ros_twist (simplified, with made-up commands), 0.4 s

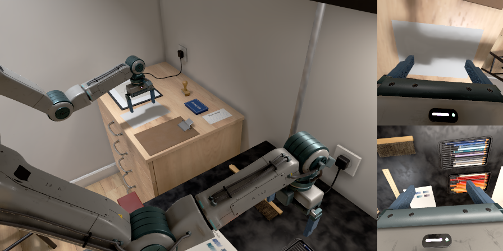R 685 -464 160, 0 0 -100, 0 -100 0, 110. L 650 384 57, 0 0 -100, -99 -10 0, 110. Camera 275 -703 769, 40 69 -60, 85 -53 -5

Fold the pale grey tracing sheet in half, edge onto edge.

right_twist: {linear: {x: 0.000, y: 0.000, z: 0.000}, angular: {x: 0.00, y: 0.00, z: 0.00}}
right_gripper: {position: 0.110}
left_twist: {linear: {x: 0.016, y: 0.011, z: -0.072}, angular: {x: 0.00, y: 0.00, z: -0.02}}
left_gripper: {position: 0.110}
